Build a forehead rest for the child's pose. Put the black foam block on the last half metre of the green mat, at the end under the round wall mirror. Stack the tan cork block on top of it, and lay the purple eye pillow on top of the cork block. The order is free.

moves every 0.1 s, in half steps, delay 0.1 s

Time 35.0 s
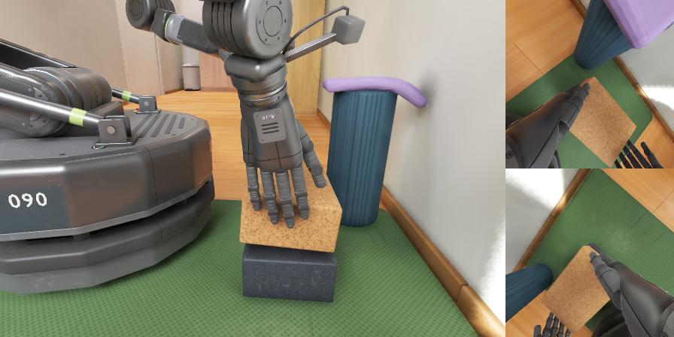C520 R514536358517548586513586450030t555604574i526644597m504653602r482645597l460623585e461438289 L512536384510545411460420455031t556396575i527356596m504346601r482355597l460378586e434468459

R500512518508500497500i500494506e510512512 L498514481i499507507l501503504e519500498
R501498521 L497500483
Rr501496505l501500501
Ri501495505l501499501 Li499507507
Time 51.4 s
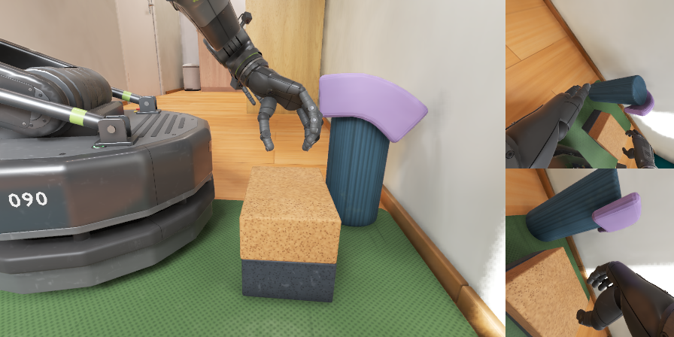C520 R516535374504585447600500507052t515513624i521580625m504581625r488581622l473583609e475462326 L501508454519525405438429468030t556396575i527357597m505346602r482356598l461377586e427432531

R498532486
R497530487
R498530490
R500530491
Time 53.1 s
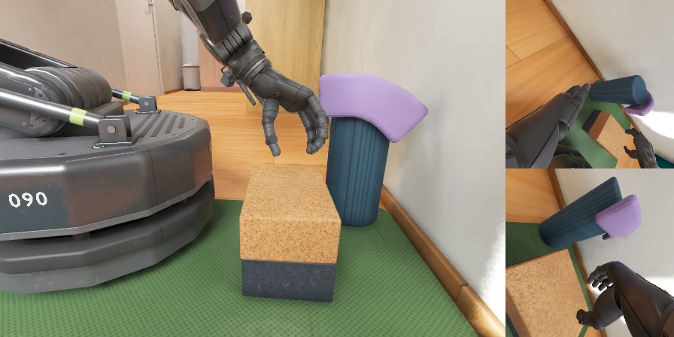C520 R519531373513590458594502534052t515513624i521580625m504581625r488581622l473583609e479454311 L501508454519525405438429468030t556396575i527357597m505346602r482356598l461377586e427432531

R521422512513466504500e534448445
R524424514513466506500e539446452
R530426517513464506500e539446457
R530434520513464504500e536448464
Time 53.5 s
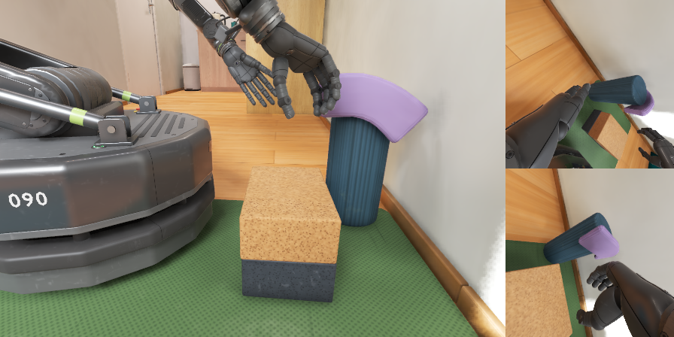C520 R524515377519594470582502557052t515513624i521580625m504581625r488581622l473583609e486443301 L501508454519525405438429468030t556396575i527357597m505346602r482356598l461377586e427432531

R540436522513464504500
R547444528513466506500
R556450532513466504500
R564456537513466504500
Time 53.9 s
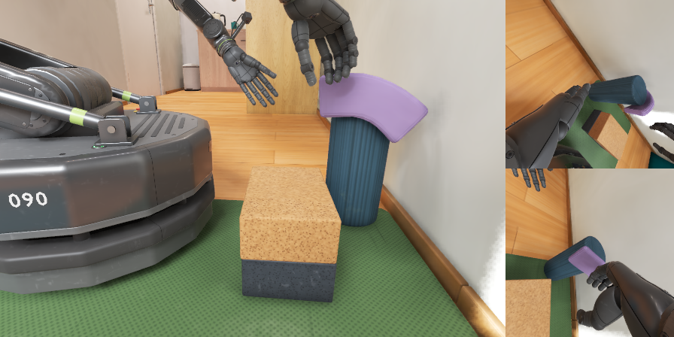C520 R532504382521596483567499575052t515513624i521580625m504581625r488581622l473583609e493435297 L501508454519525405438429468030t556396575i527357597m505346602r482356598l461377586e427432531

R572464540513466504500
R576478545511472505500
R574492544509478504500e566476537
R565500539506484501500
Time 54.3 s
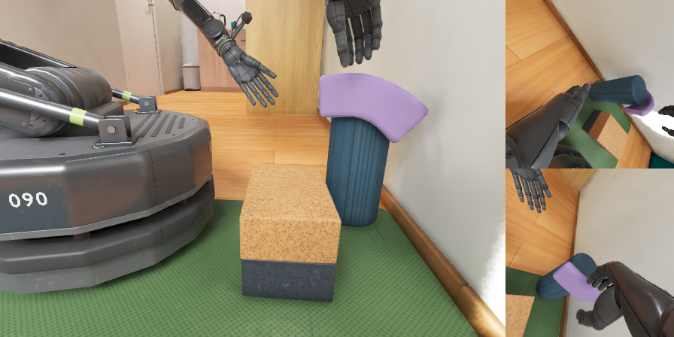C520 R546498391520598496547494588052t515513624i521580625m504581625r488581622l473583609e504428299 L501508454519525405438429468030t556396575i527357597m505346602r482356598l461377586e427432531

R548506529504490500500
R526506515
hold
hold
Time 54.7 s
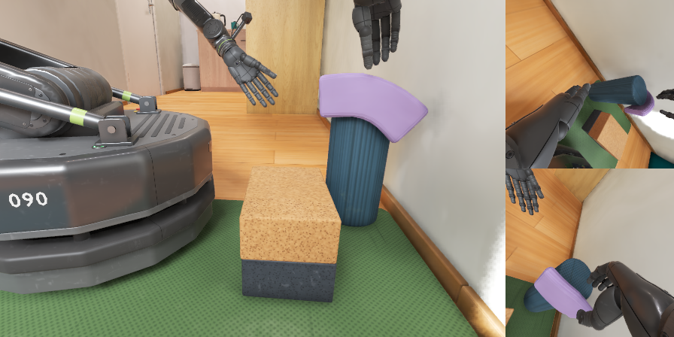C520 R557499397519598501540492591052t515513624i521580625m504581625r488581622l473583609e513425306 L501508454519525405438429468030t556396575i527357597m505346602r482356598l461377586e427432531

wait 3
R497498501
hold
hold
R498498499
hold
R498500499
R498512499
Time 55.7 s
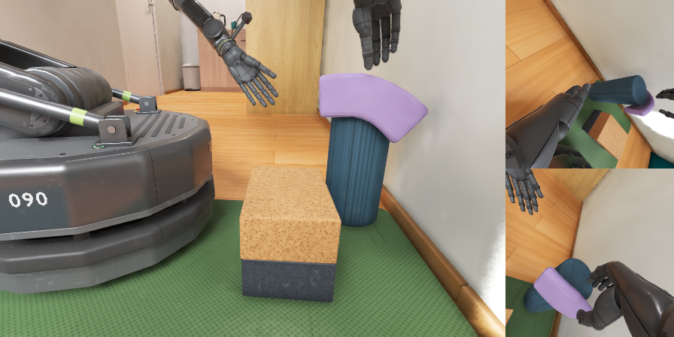C520 R557499397519598501540492591052t515513624i521580625m504581625r488581622l473583609e513426306 L501508454519525405438429468030t556396575i527357597m505346602r482356598l461377586e427432531

R498526499
R498536499
R500536500
R500534500
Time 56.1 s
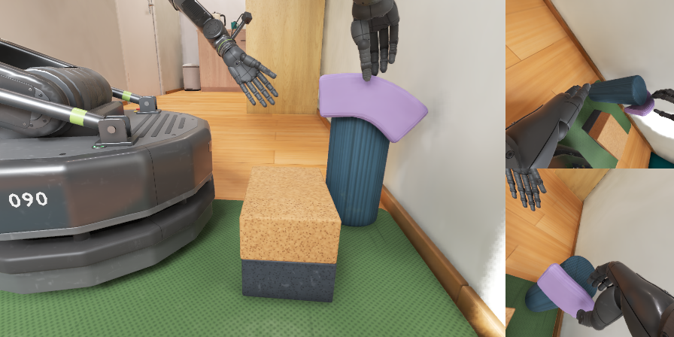C520 R557506397519598501540492591052t515513624i521580625m504581625r488581622l473583609e512429308 L501508454519525405438429468030t556396575i527357597m505346602r482356598l461377586e427432531

R500530500
R498518499
hold
hold
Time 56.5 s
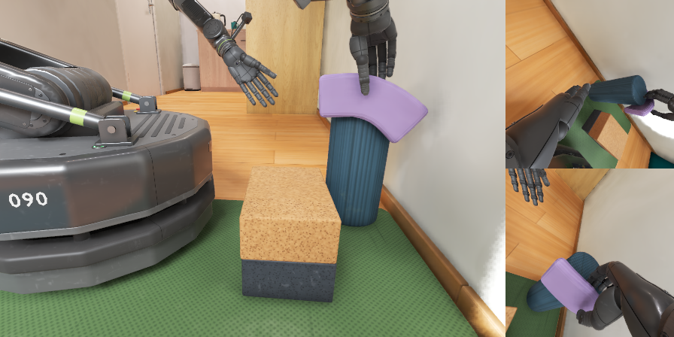C520 R556510397519598501540491591052t515513624i521580625m504581625r488581622l473583609e511431309 L501508454519525405438429468030t556396575i527357597m505346602r482356598l461377586e427432531

hold
Rt500506500i500495500m500495500r500495500l500495500
hold
Rm500495500r500495500
Rt500504500i501495500m500495500r500494500l500495500
Rt500504500i501495500m500495500r500494500l500495500
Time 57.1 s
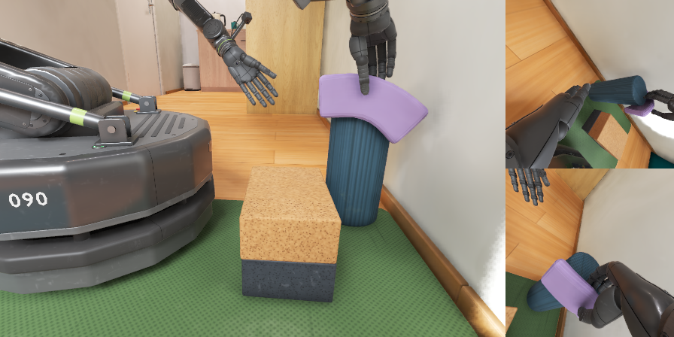C520 R556510397519598501540491591043t515519624i520577625m504575625r488576622l473578609e511431309 L501508454519525405438429468030t556396575i527357597m505346602r482356598l461377586e427432531

Rm500495500r500494500
Rt500504500i500495500m500495500r500494500l500495500
Rt500504500i500495500m500495500r500494500l500495500
Rt500504500i500495500m500495500r500494500l500495500
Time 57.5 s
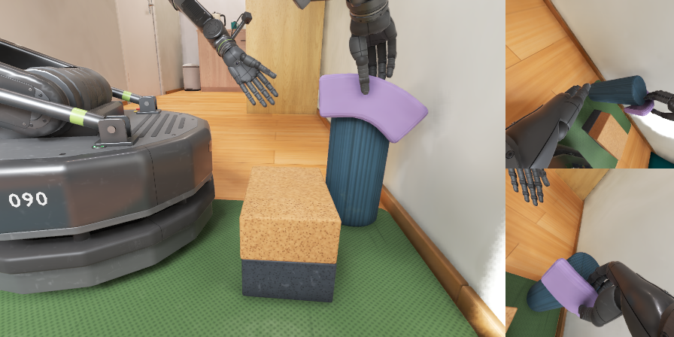C520 R556510398519598501540491591035t515522624i521574626m504570625r488569622l473573609e511431309 L501508454519525405438429468030t556396575i527357597m505346602r482356598l461377586e427432531

Rt500505500i500494500m500495500r500494500l500495500
Rt500505500i500494500m500495500r500494499l500495500
Rt500505500i500494500m500495500r500494499l500495500
Rt500506500i500493500m500495500r500494499l500495500
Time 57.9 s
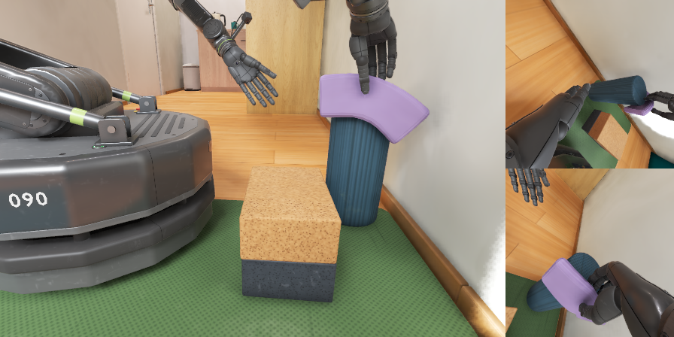C520 R556510398519598501540491591026t515525625i521569626m504563625r488561622l472565609e511431309 L501508454519525405438429468030t556396575i527357597m505346602r482356598l461377586e427432531

Rt500507499i500493499m500495500r500495500l500495500
Rt500507499i500492499m500495500r500495500l500495500
Rt500508499i500492499m500494499r500495500l500495500
Rm500494500r500495500l500495500
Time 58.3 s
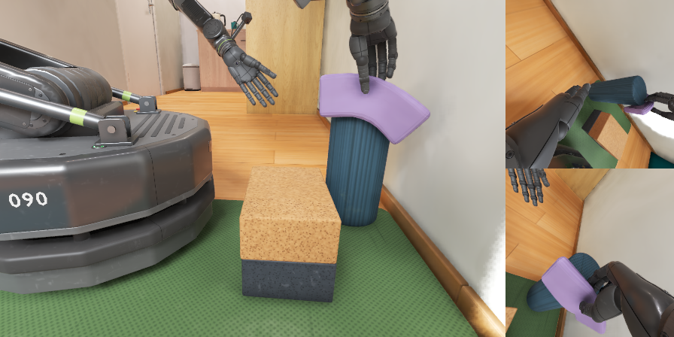C520 R556510398519598501540491591017t516529625i521563626m504559626r488556622l472559609e511431309 L501508454519525405438429468030t556396575i527357597m505346602r482356598l461377586e427432531

Rt499502499i500494499m500494499r500494500l500495500
Ri500494499m500493499r500494500l500494500
Ri500495500m500492499r500495499l500494500
Ri500495500l501495500
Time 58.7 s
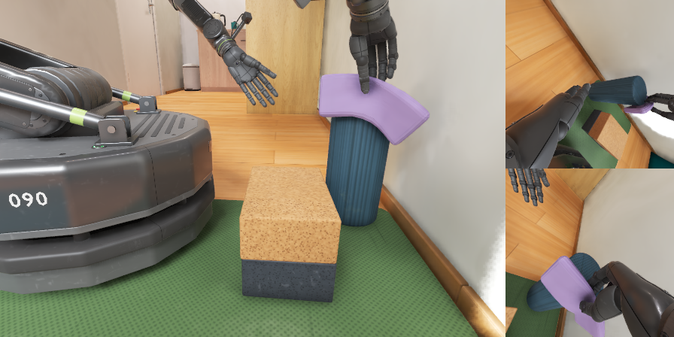C520 R557510398519598501540491591013t515528625i521557625m504554626r487550622l472553609e511431309 L501508454519525405438429468030t556396575i527357597m505346602r482356598l461377586e427432531

Ri500495500m500493499
Ri500494500
Ri500494499
Ri500493498
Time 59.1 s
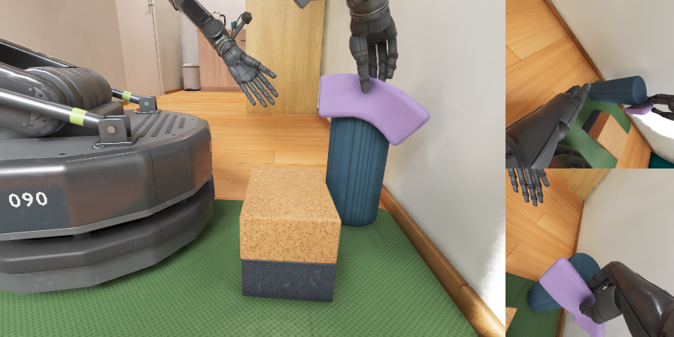C520 R557510398519598501540491591010t515526625i521553626m504550627r487548621l473549609e511431309 L501508454519525405438429468030t556396575i527357597m505346602r482356598l461377586e427432531

Rt501512498i499495498m501495498
Rt501519496i499493497m501494497
Rt502524493i499491496m501493496
hold
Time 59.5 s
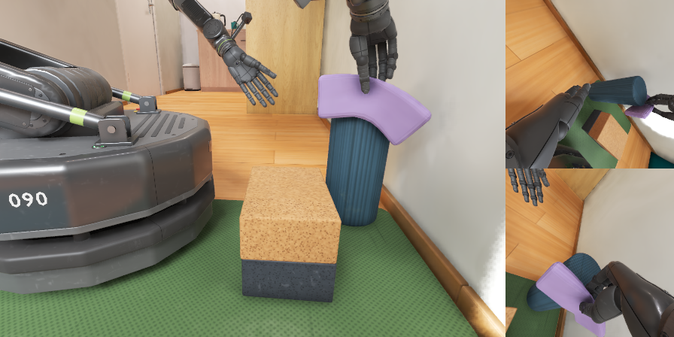C520 R557510398519598501540491591006t515529625i521551625m504549627r487548621l473549609e511431309 L501508454519525405438429468030t556396575i527357597m505346602r482356598l461377586e427432531

Ri499490496
Rt501520494
hold
hold
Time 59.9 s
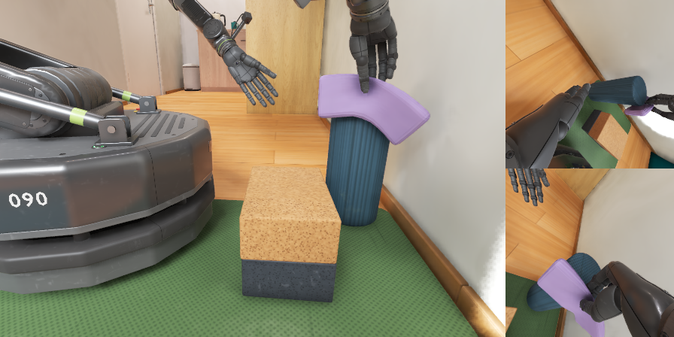C520 R557510398519598501540491591004t516531625i521551625m505549626r487548621l473549609e511431309 L501508454519525405438429468030t556396575i527357597m505346602r482356598l461377586e427432531

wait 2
R488492483500502500500
R477484471497506501500
R464486469496514500500i499489496
R455492478496520498500t500515496i499492497m500494497
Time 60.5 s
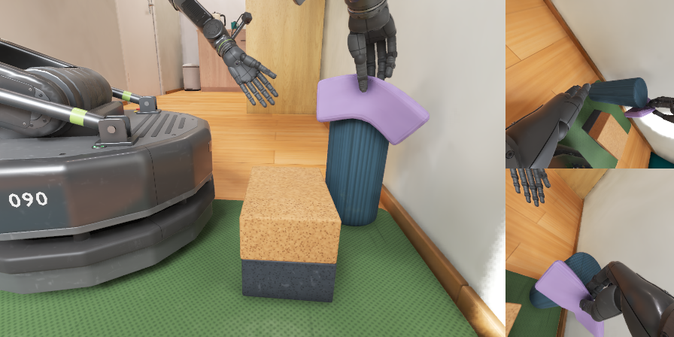C520 R554509394519598500542492590004t517531625i521551626m505549626r487548621l473549609e509431306 L501508454519525405438429468030t556396575i527357597m505346602r482356598l461377586e427432531

R453500481496526498500t499513496
R455500482495528497500t499511498i499494498m500495498
R455502482494528499500t499513497i499493498e462524495
R455502482494526499500t499515496i499491497m500494497
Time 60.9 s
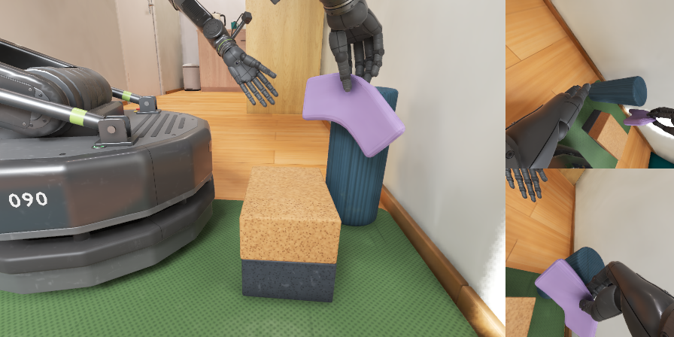C520 R545509390519598493557494582005t517530625i521551626m504549626r487547621l473549609e498437302 L501508454519525405438429468030t556396575i527357597m505346602r482356598l461377586e427432531

R457504483494526499500t499518494i499490496
R454506484494526499500t500520494i499490496
R454504484494528499500t500522493i499489496m501493496
R454504484494528499500t500522493
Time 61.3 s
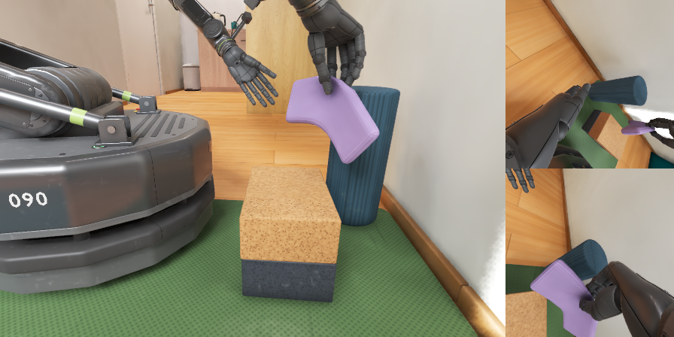C520 R535510385518597485573497568004t517531625i521551626m503549627r487547621l473549609e489443302 L501508454519525405438429468030t556396575i527357597m505346602r482356598l461377586e427432531

R457504483495528497500
R455506482495526497500i498488495
R454504484494526499500e472520511
R457504483494526499500
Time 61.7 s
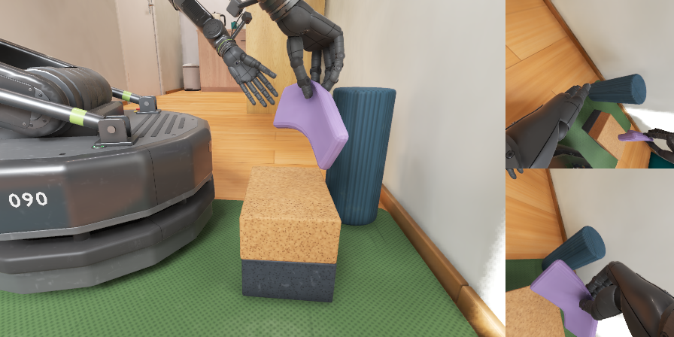C520 R527511382516597479584498554003t517531625i522551626m503548626r487547621l473549609e483446303 L501508454519525405438429468030t556396575i527357597m505346602r482356598l461377586e427432531

R457506483494526499500
R453506483494528499500
R455504482492528498500
R457504483494526499500
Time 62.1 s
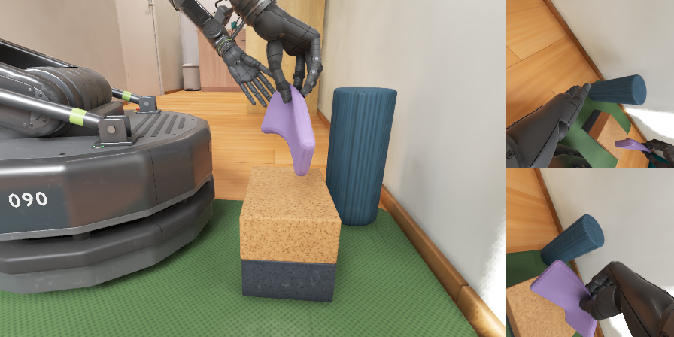C520 R516513377511595472594500534003t517531625i522550626m503548626r487547621l473549609e474451306 L501508454519525405438429468030t556396575i527357597m505346602r482356598l461377586e427432531

R462504486494522499500
R470504488496518500500e485512513
R484502492497512501500
R493498496
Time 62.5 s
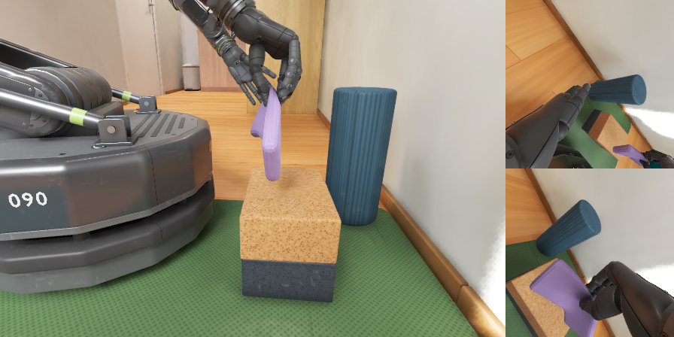C520 R509514374507594467598500520003t517531625i522550626m503548626r487547621l473549609e470454308 L501508454519525405438429468030t556396575i527357597m505346602r482356598l461377586e427432531

hold
hold
hold
R500498500
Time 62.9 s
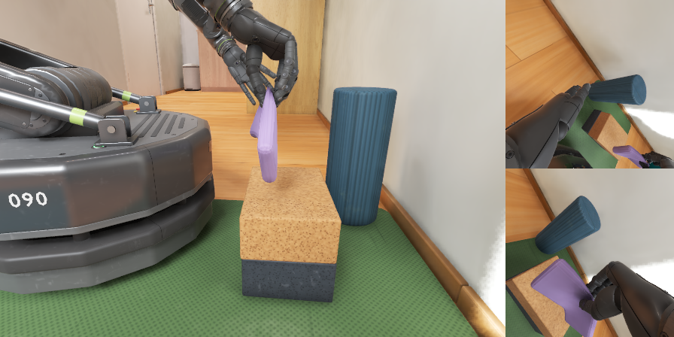C520 R509514374506594467598500519003t517531625i522550626m503548626r487547621l473549609e470454308 L501508454519525405438429468030t556396575i527357597m505346602r482356598l461377586e427432531

hold
hold
hold
hold
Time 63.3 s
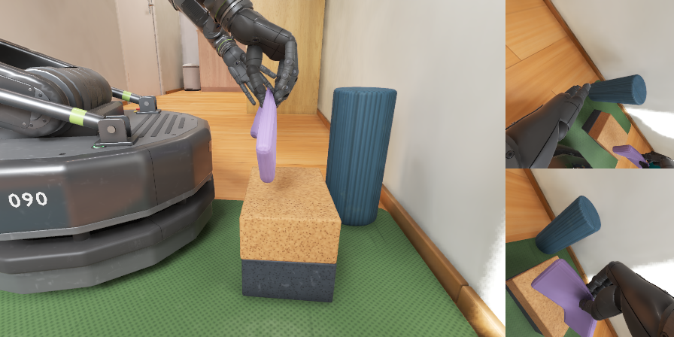C520 R509514374506594467598500519003t517531625i522550626m503548626r487547621l473549609e470454308 L501508454519525405438429468030t556396575i527357597m505346602r482356598l461377586e427432531

hold
hold
hold
hold
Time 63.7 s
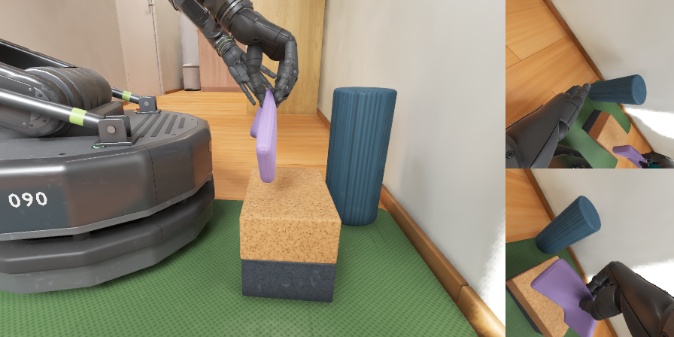C520 R509514374506594467598500519003t517531625i522550626m503548626r487547621l473549609e470454308 L501508454519525405438429468030t556396575i527357597m505346602r482356598l461377586e427432531

hold
hold
hold
hold
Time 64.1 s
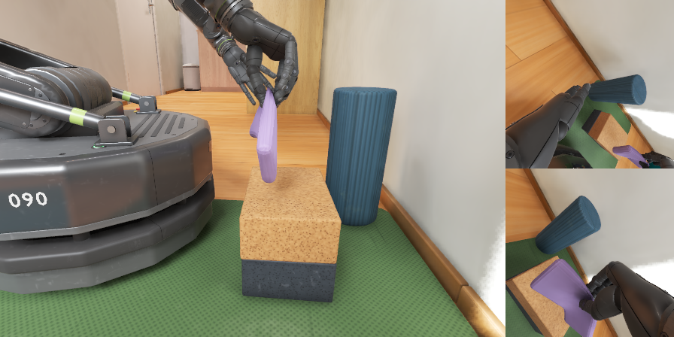C520 R509514374506594467598500519003t517531625i522550626m503548626r487547621l473549609e470454308 L501508454519525405438429468030t556396575i527357597m505346602r482356598l461377586e427432531

hold
R504506500499500506500
R510514498500500513500
R514518498501500516500
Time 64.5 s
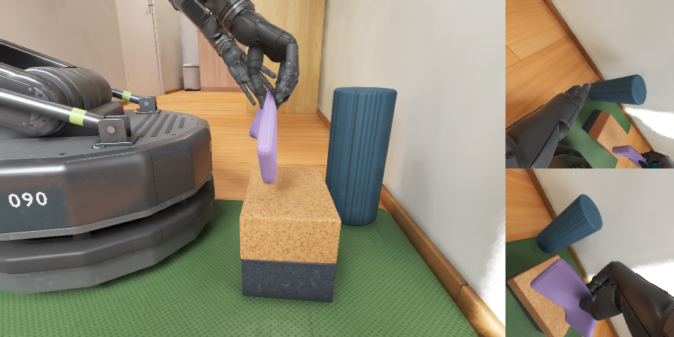C520 R509515374503594466598503519003t517531625i522550626m503548626r487547621l473549609e470454308 L501508454519525405438429468030t556396575i527357597m505346602r482356598l461377586e427432531

R516520499503500517500
R513520500503500517500
R513520500502500519500
R514520498502500519500
